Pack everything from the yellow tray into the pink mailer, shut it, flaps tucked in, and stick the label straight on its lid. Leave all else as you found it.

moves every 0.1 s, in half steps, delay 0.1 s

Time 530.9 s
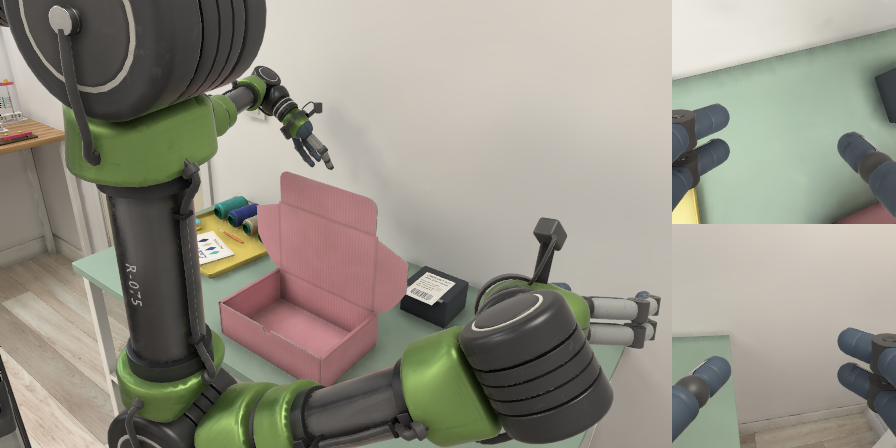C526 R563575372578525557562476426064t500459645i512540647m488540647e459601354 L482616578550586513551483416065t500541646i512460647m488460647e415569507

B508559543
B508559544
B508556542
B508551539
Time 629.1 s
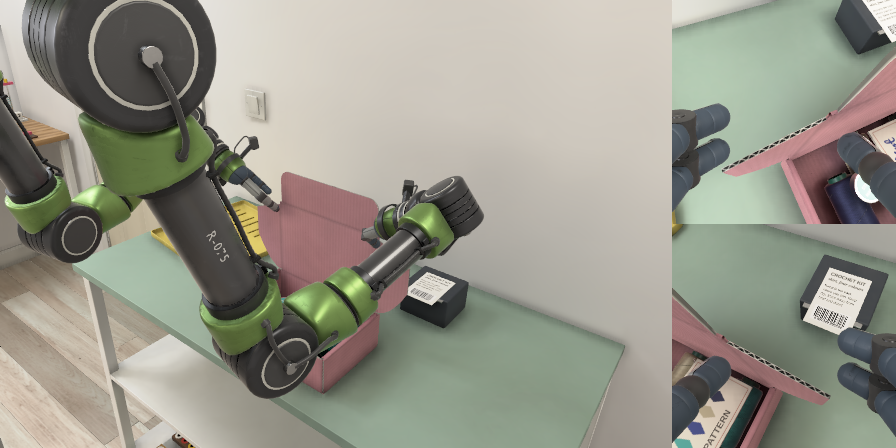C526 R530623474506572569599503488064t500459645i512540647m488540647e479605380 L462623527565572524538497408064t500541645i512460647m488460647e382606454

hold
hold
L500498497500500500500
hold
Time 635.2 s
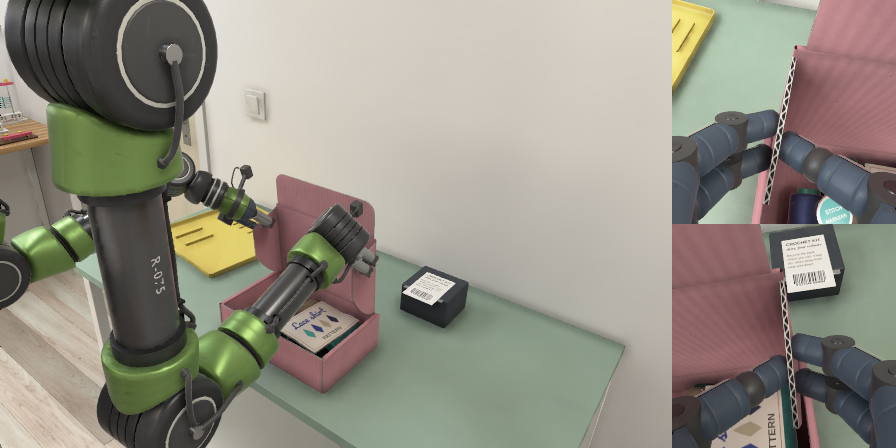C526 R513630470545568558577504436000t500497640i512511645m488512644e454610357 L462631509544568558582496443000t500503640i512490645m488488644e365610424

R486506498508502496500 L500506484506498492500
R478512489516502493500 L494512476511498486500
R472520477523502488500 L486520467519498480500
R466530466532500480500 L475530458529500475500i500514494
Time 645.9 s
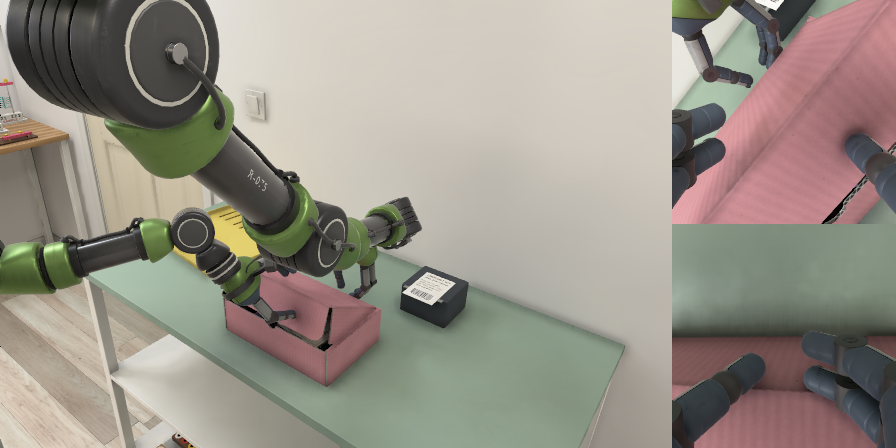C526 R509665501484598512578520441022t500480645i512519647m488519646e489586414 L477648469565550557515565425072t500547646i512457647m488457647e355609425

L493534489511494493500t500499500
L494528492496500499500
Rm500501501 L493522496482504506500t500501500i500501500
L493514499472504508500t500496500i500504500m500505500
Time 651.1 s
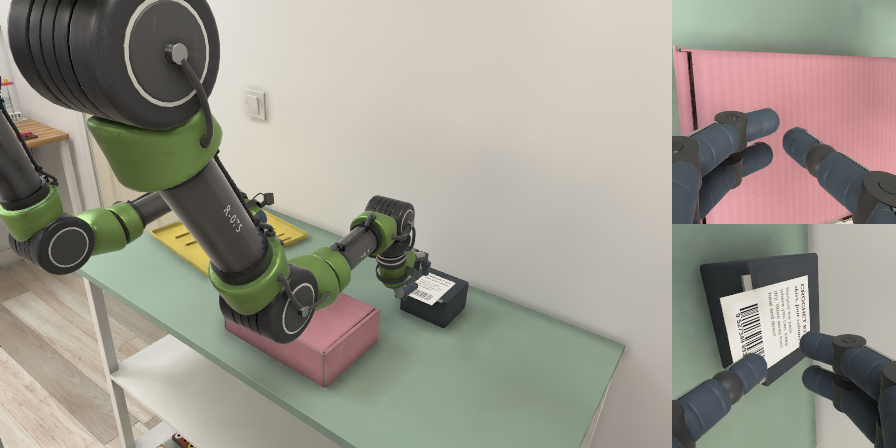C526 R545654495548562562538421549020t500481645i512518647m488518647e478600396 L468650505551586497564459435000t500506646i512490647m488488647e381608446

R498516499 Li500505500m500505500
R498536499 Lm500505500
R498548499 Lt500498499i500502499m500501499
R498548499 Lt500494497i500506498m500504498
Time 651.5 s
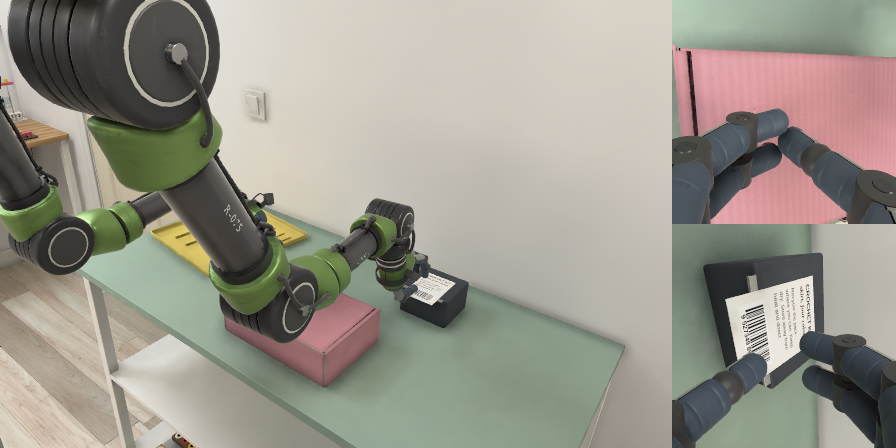C526 R545658495548562562538421549020t500481645i512518647m488518647e479600396 L468650505551586497564459435000t500505646i512494647m488493647e381608446

R498540499 Lt500489494i500509495m500507496
R498532499t500503500i500497500m500497500 Lt500482490i500515493m500513494
R502520504t500503499i500497499m500497499 Lt500489494i500510495m500508496
R506512508t500502500i500497500m500497500 Lt500496498i500504498m500502499
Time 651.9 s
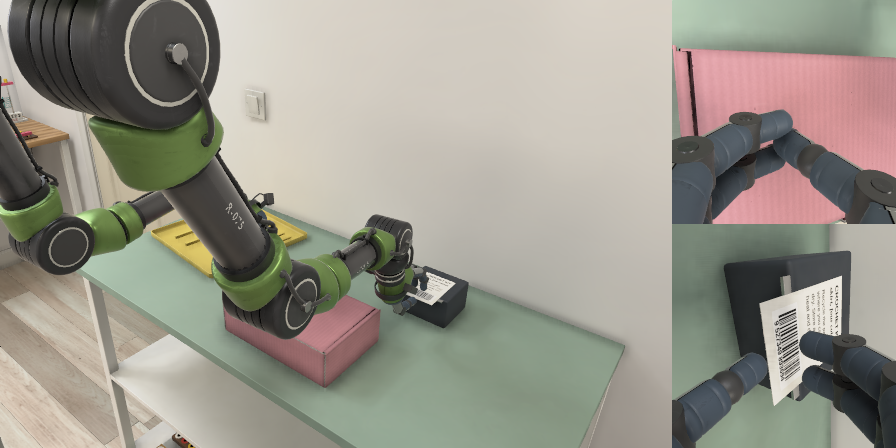C526 R545665496548562562538421549018t500482645i512517647m488517647e480599398 L468650505551586497564460435000t500501644i512497646m488496645e381608446

R510506513t500501500 Lt500501500i500501500m500499501
R510504513t500504499i500497499m500497499 Lt500501500i500501500m500499501
R510502513t500502500i500499500m500499500 Li500501500
R509498510t500503499i500497499m500497499
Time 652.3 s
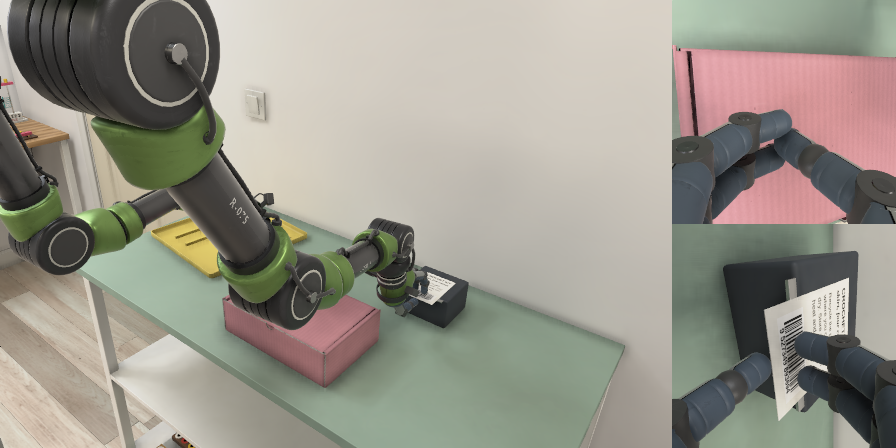C526 R547667498548562562538421549012t500485645i512514646m488514646e482597401 L468650505551586497564460435000t500504644i512496646m488494646e381608446

R505496504t500500501i500499501m500499501 Li500501499
R502492501t500503501i500496501m500496501
R498490499t500503501m500496501
R498490496t500505500i500495500m500494500
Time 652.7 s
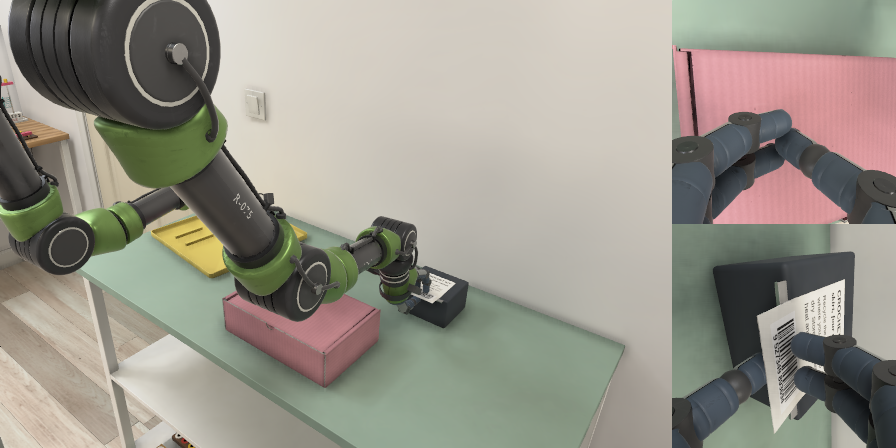C526 R548666499548562562538421549008t500487646i512512647m488512647e482596402 L468650505551586497564459435000t500504644i512495646m488494646e381608446

R498488496t500505500i500494500m500494500
R498488499t500505500i500494500m500494500
Rt500502499i500498499m500498499
R498496499t500504497i500496497m500496497
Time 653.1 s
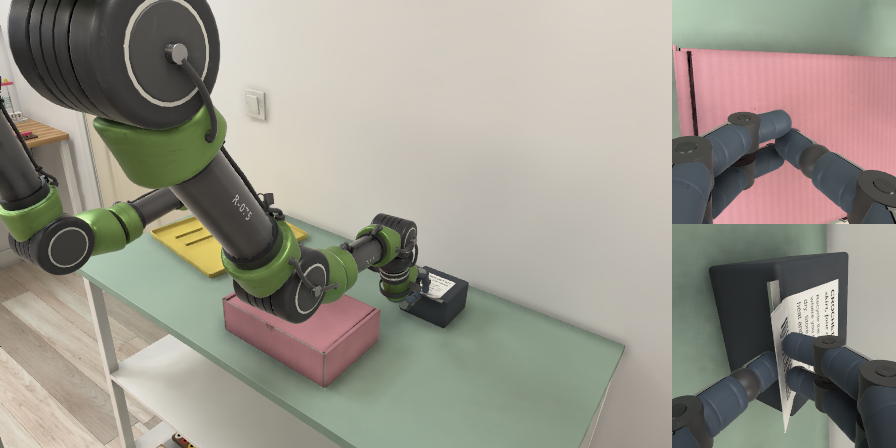C526 R548665499548562562538421549000t500491646i512507648m488507648e482596402 L468650505551586497564459435000t500504644i512495646m488494646e381608446

Rt500507496i500494496m500494496
Rt500508496
hold
hold
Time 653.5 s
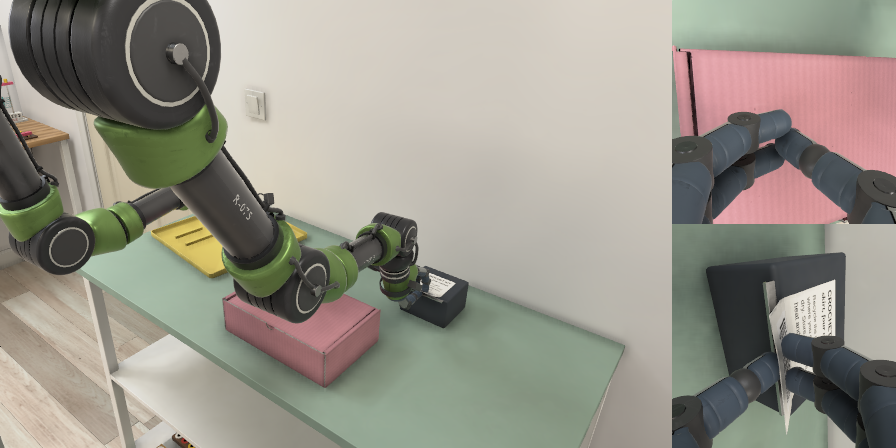C526 R548664499548562562538421549000t500492645i512507646m488507646e482596402 L468650505551586497564459435000t500504644i512495646m488494646e381608446

R494478492508500494500
R490458487516500487500m500494498
R484440479523500482500
R479430475528500479500t500505498
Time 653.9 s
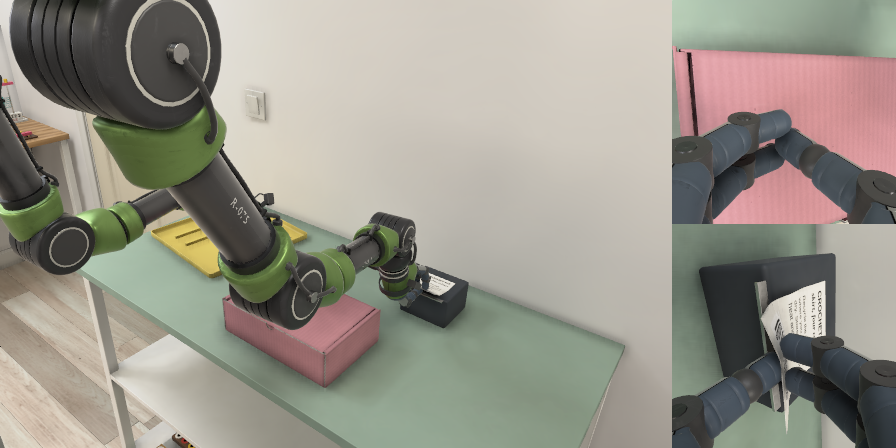C526 R547660498551556566534417545000t500493644i512506646m488506646e478600395 L468650505551586496564459435000t500504644i512495646m488494646e381608446

R463418464536500473500
R441414456541500469500
R403438454535500474500
R373470459522498482500
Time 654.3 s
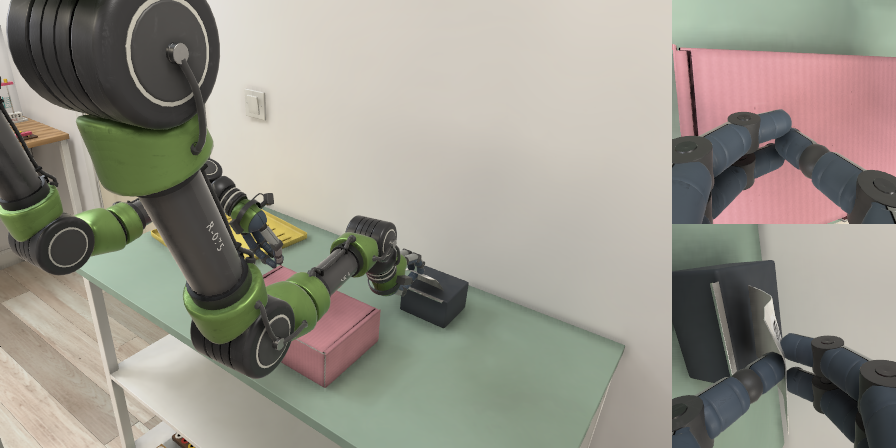C526 R540646492558533575520406526000t500493644i512506646m488506646e466608378 L468650505551586496564459435000t500504644i512495646m488494646e381608446

R352498465515498489500
R347510469509498492500 Lt500498500i500502500
R345514470508500494500
R347514472507500495500
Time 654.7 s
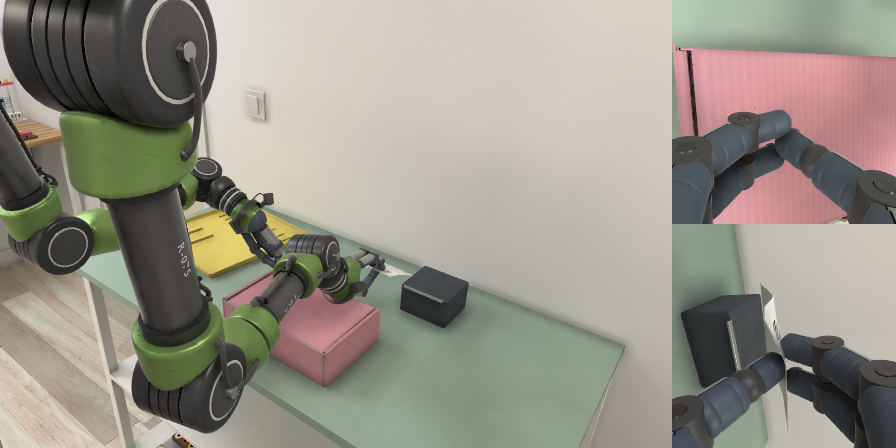C526 R515645487559523577513403518000t500493644i512506646m488506646e457610363 L468650505551586497564459435000t500503645i512495646m488494646e381608446

R347514472 Li500502499
R350514471505498497500 Lt500499500
R367512475
R393510479504500498500 Lt500500499i500501499
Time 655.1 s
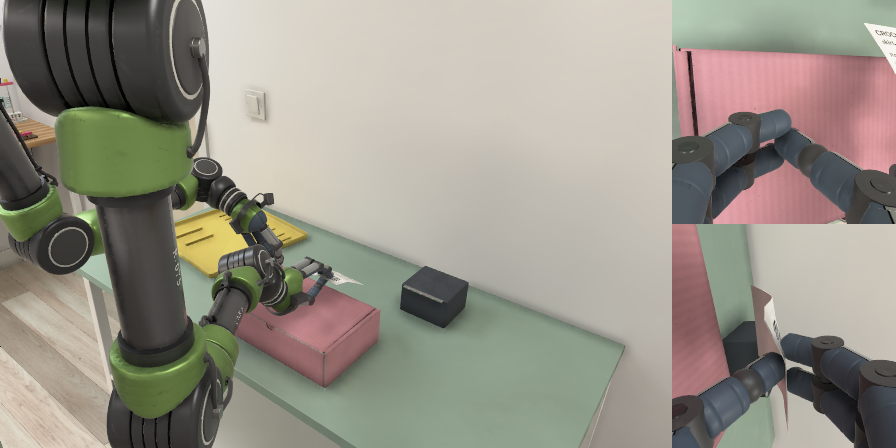C526 R488648482560519578511402515000t500493644i512506646m488506646e456610355 L468650505551586497564459435000t500503645i512495647m488494646e381608446

R433506486503500500500 Lt500500499
hold
R491502498 Lt500498499i500502499
R498500499
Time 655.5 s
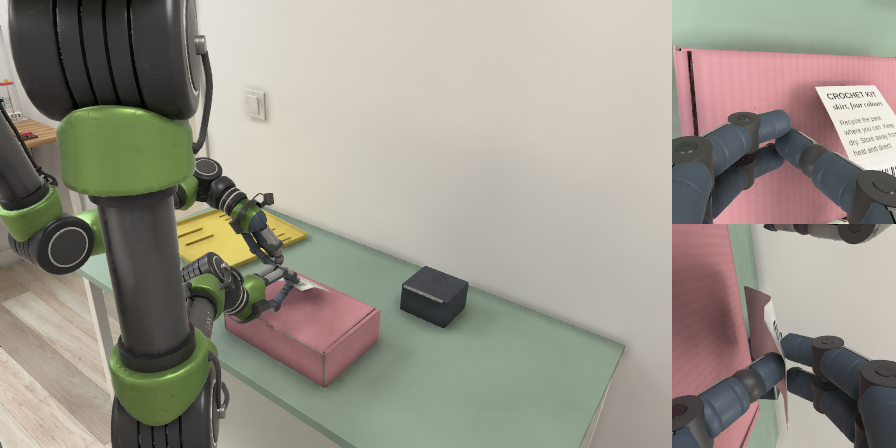C526 R477649480560518578511402514000t500493644i512506646m488506646e457610354 L468650505551586497564459435000t500504644i512495646m488494646e381608446

hold
R498500499 L503498497
R495514496500504500500 L516500493
R493528496500508500500 L537502487
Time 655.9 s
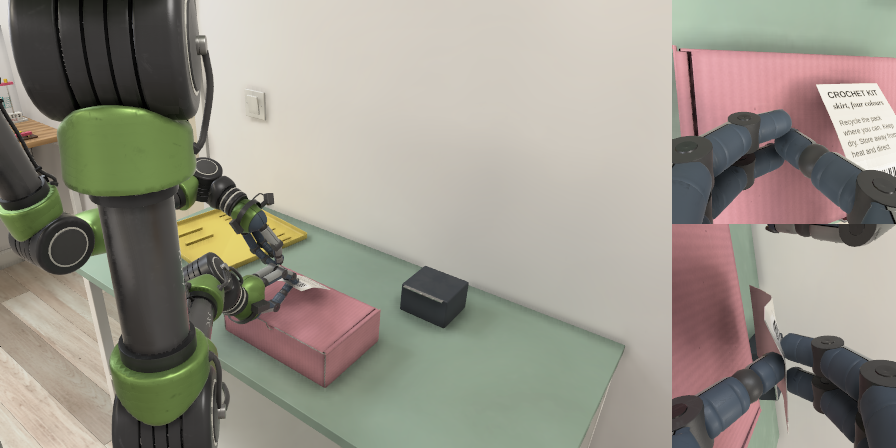C526 R477649480560518578511402514000t500493644i512506646m488506646e457610354 L468650505551586497564459435000t500503644i512495646m488494646e381608446

R491534495493506505500 L562506481
R494532492485504511500 L580512476
R495528491471502523500 L588518472
R495524491462502531500 L586528468
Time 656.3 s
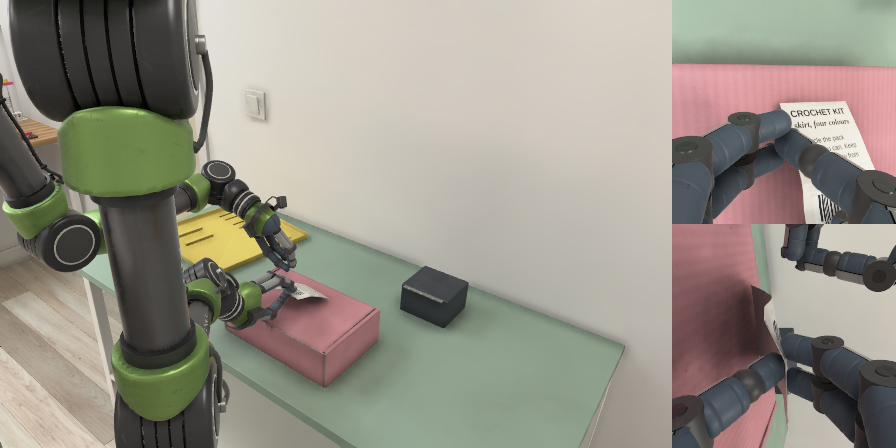C526 R475655479562524575515403519000t500493644i512506646m488506646e456610357 L479651502551586496564460435000t500503644i512495646m488494646e386606449

R494518492458500535500 L567534470
R494514495462498533500 L545538475t500499500
R494508498474498522500 L522534482
L509528489
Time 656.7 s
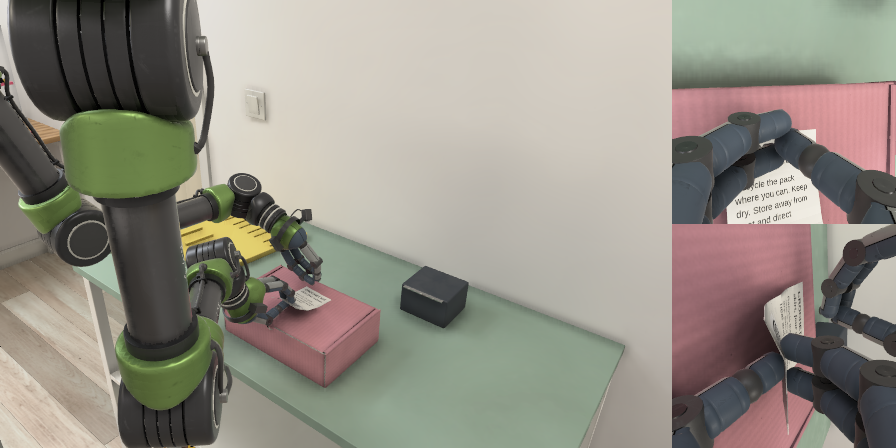C526 R475659478554552566533415540000t500493644i512506646m488506646e456610362 L491658497551586496564460435000t500503645i512495646m488494646e391605450

L502522494
L500520497t500499499
L495514496
R498498499t500504499i500496499m500495498 L492510491
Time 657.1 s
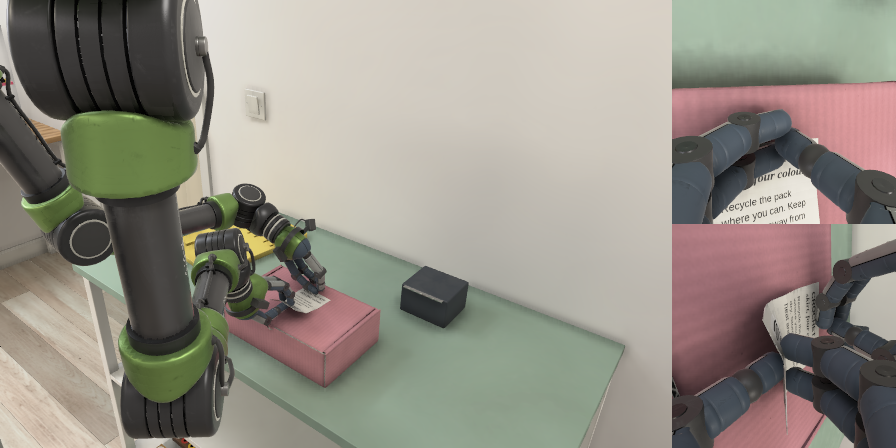C526 R474660478553556564535417543000t500493644i512506646m488506646e456610363 L492662497551586497564460435000t500504645i512495646m488495645e391605450

R501496498t500501499i500499499m500498499 L484508479
R503494500t500499500i500501500m500501500 L477506468m500498501
R504492501t500498500i500502500m500502500 L469506459
Rt500499500i500501500m500501500 L469506459
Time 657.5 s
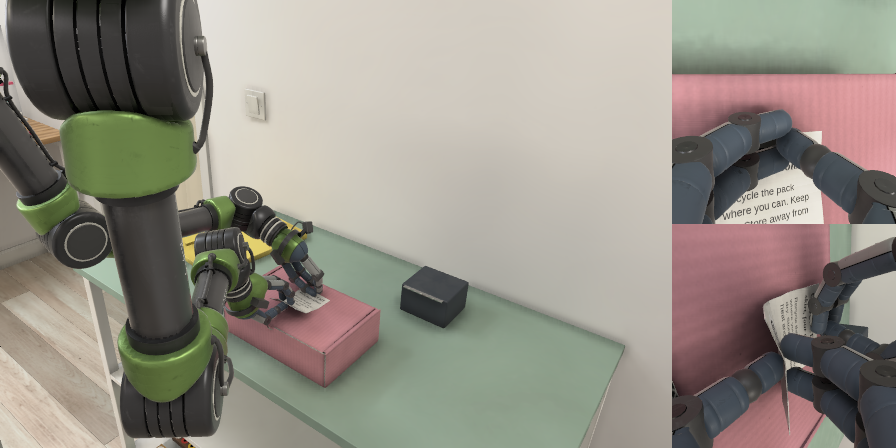C526 R474659478553556564535417543000t500492644i512507646m488507647e456610364 L489662494551586497564460435000t500504645i512496646m488497645e388607447

R502494501t500499500i500502500m500502500 L477508471
R500494500t500494500i500506500m500507500 L489512485
R498494499t500491500i500507500m500507500 L497512495499500502500
R498498496t500491500m500506500 L500512497
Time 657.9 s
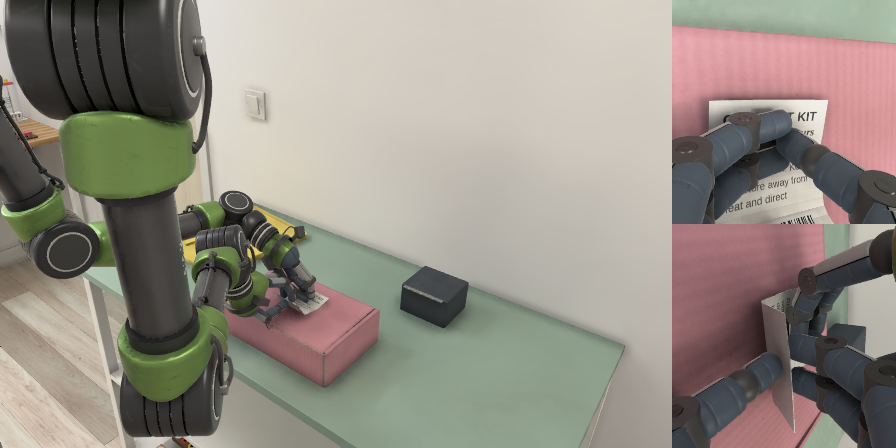C526 R475658478553556564535417543005t500488645i512510646m488510646e456610364 L486662490551586497564460434000t500504645i512496646m488498644e385607444

R495500493t500493501 Lm500496502
R495500493t500495501 L501510498t500499499
R495498493 L503510500
R496498492t500499500 L504510501
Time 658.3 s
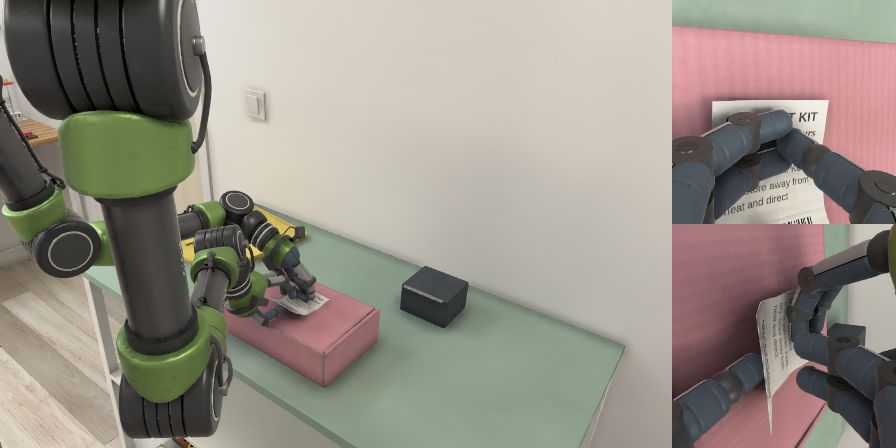C526 R474658477553556564535417543018t500480645i512515646m488515646e456610363 L486663490551586497564460435000t500505644i512496646m488498643e386607445

R496498492t500501500 Lm500495503
R495500491t500502500 L503508503
R495498491t500503500 L505508504m500494503
R493498489t500503500 L506508505
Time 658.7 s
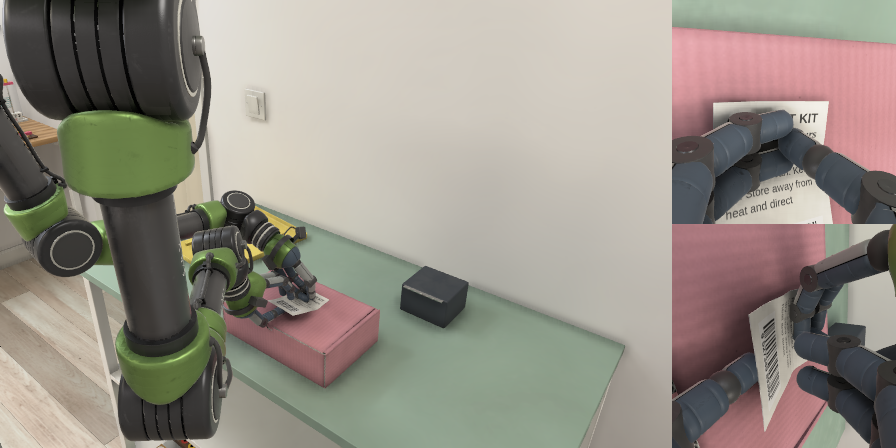C526 R474658477553556564535417543018t500480646i512515646m488515646e456610362 L486663490550586496564459435000t500506644i512496646m488499642e386607445

R493498489t500503499 L508506506i500501500
R493498489t500503499 L505506504t500499500
R493498489 L503506503m500493504
R491496490 L503506503
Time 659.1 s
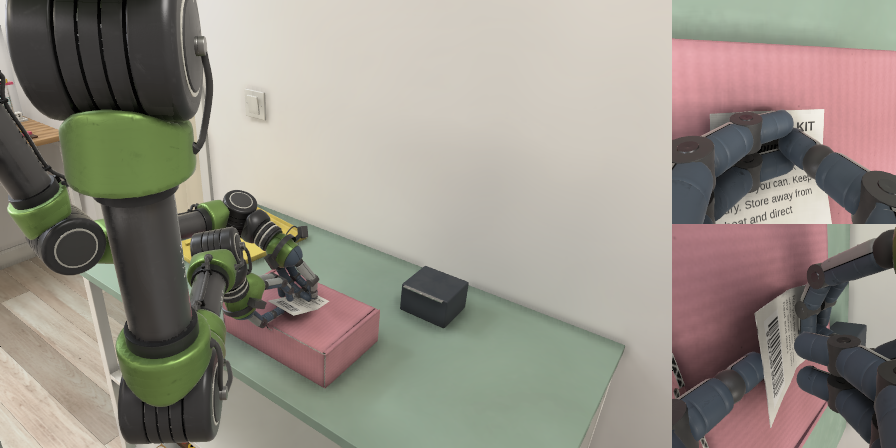C526 R473658476553556564535417543015t500482646i512515646m488515646e456610361 L488663492551586496564459435000t500506645i512497646m488500642e387607446

R491496490t500502499 L503506503t500499499
R491498490 L503506503m500492504
R492498488 L503506505
R492498488t500502498 L503506505
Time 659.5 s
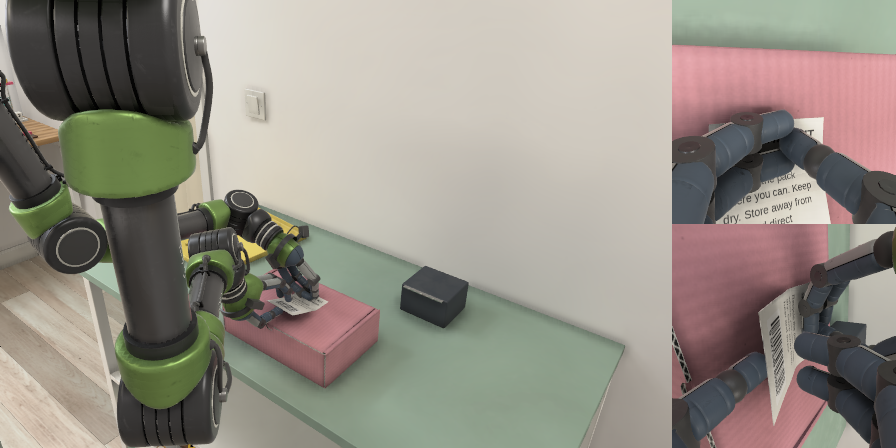C526 R472658475553556564535417543015t500483646i512515646m488515646e456610360 L488663492551586496564459435000t500506644i512497646m488500642e388607447

R490498487 L503506505
R490498487 Lm500491504
R489498485 L502506504t500499500
R490498487
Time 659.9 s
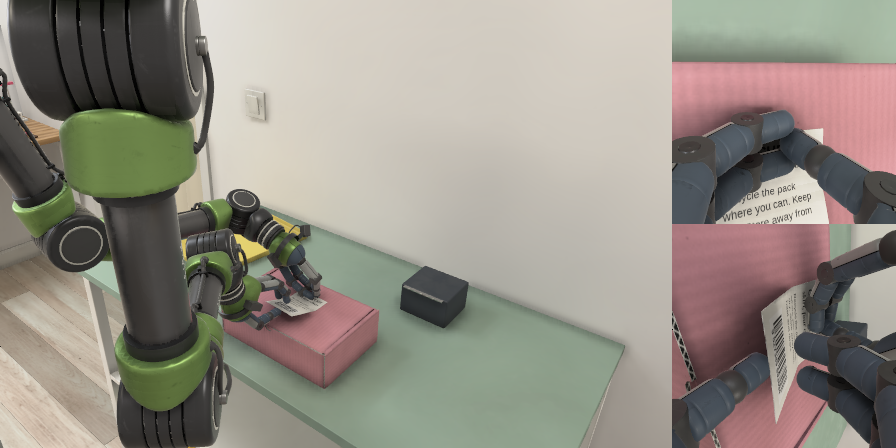C526 R472658474553556564535417543014t500483645i512515646m488515646e456610359 L489663493551586496564459435000t500507644i512497646m488500642e389606447

hold
R498498496t500500501 L502506501
Rt500499501 Lm500491504
hold
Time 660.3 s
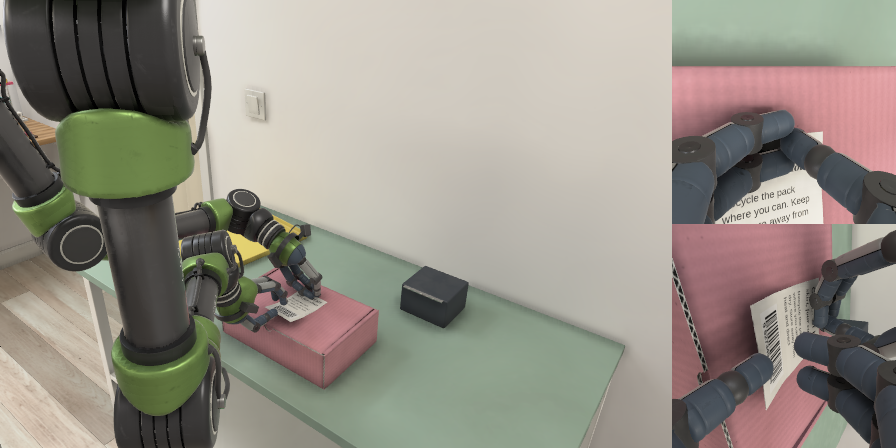C526 R470658472553556564535417543013t500485645i512515646m488515646e456610358 L489663493551586496564459435000t500507644i512497646m488500642e389606448

hold
Lt500500499
R494496492t500493500i500507500m500508500 L497504497
R482486475498496496500t500484500i500516500m500516500 L494500495501498498500
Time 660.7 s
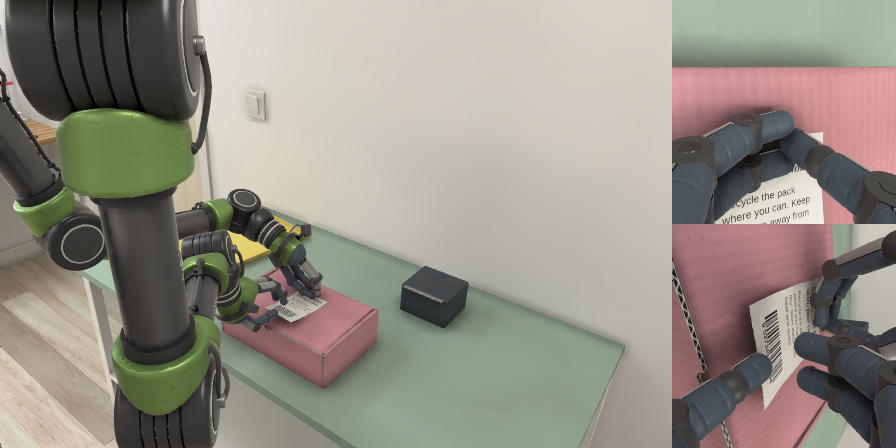C526 R470658472553556564535417543014t500484645i512515646m488515646e456610358 L489663493551586496564459435000t500507644i512497646m488500642e389606448

R477474450496492492500t500483500i500517500m500517500 L484496484500496500500
R490460419495486488500 L470498464m500491504
R512454398492484485500i500507500 L457500446
R538454389493484484500m500503500 L450502435
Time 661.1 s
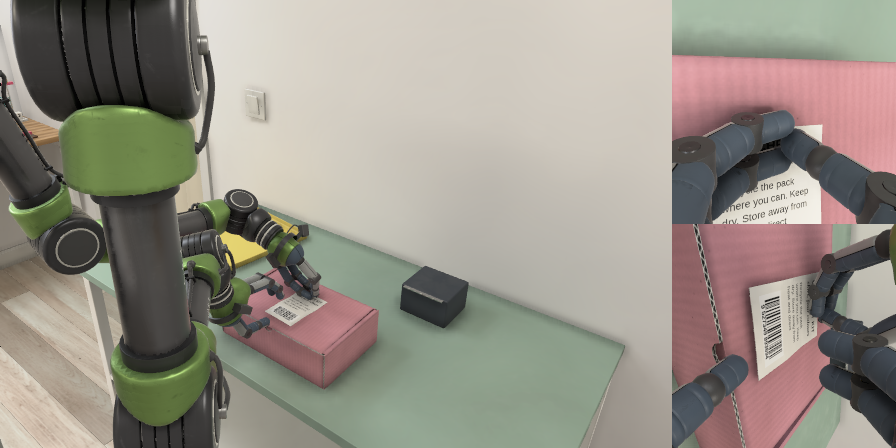C526 R468653463552555566529417547047t500467645i512531646m488531647e458609347 L487663490551586497565459436000t500507644i512497646m488497643e384608443

R553460396493484484500 L450502432
R553468411494488485500 L451504434t500499500
R541476435496490489500 L466504441m500496502
R523486462 L495504449t500493498i500505498m500502500
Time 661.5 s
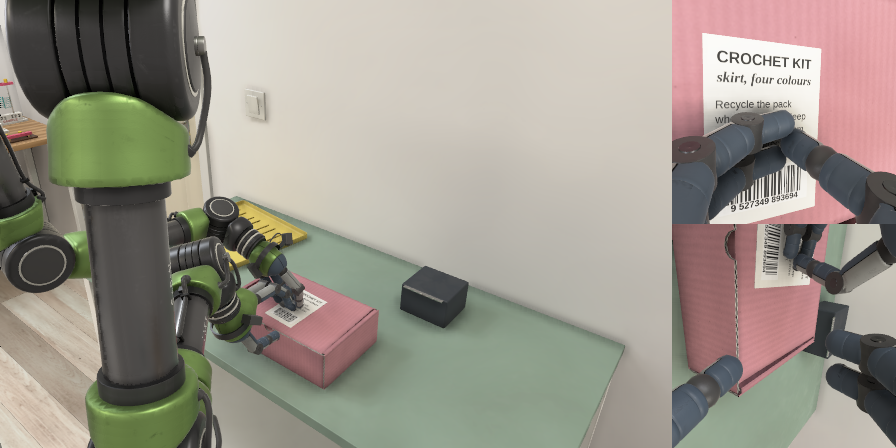C526 R476647445550553568517417553050t500466645i512533646m488533647e458605330 L479662479551586497565460436000t500507644i512497646m488494644e375610434

R510492485498498496500 L526504469500500500500t500488494i500509495m500507497
L544502503t500495498i500504498m500502500
L555500538t500501501i500499500m500497502
L557498563t500502501
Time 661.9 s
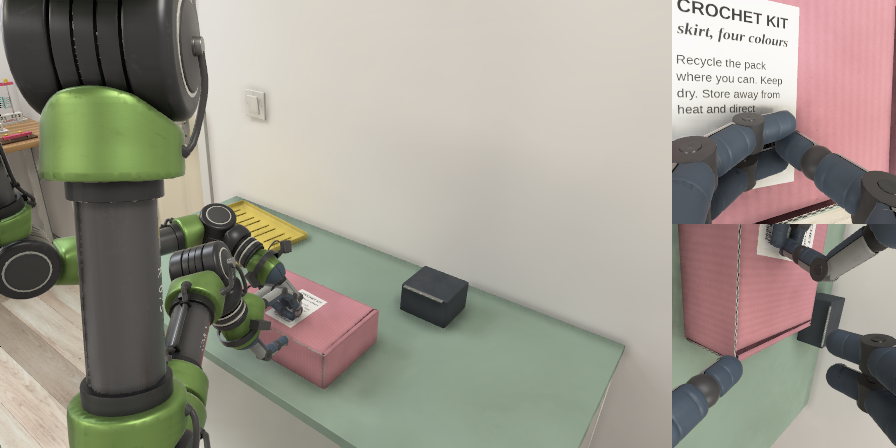C526 R478645442550553568514417554050t500466645i512533646m488533647e457605328 L483663476551586497565460436000t500504643i512498645m488497643e378609436

L555498572
L551498573
L535500568i500501500
L501500558
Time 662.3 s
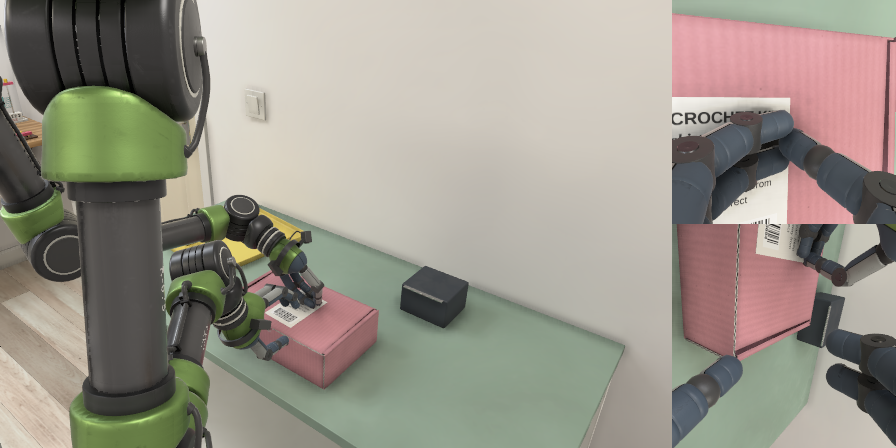C526 R479645442550553568514417554050t500466645i512533646m488533647e458605328 L492662488551586497565459436000t500506644i512497646m488497644e389606446

L470500548
L450500542m500496502
L444502524t500499500
L442502491
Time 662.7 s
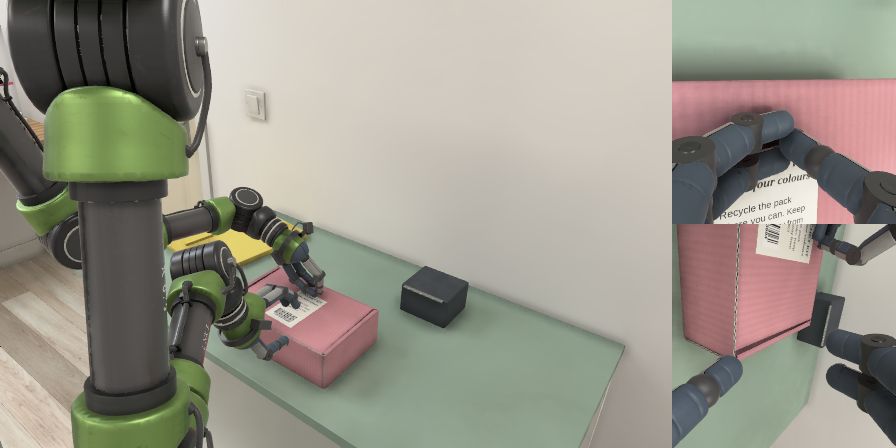C526 R479645442550553568514417554050t500466645i512533646m488533647e458605328 L488662497551586497565459436000t500506644i512497646m488497644e388606448

L442502457
R498500499 L440504432m500497502
L439504423t500499500
L442504423
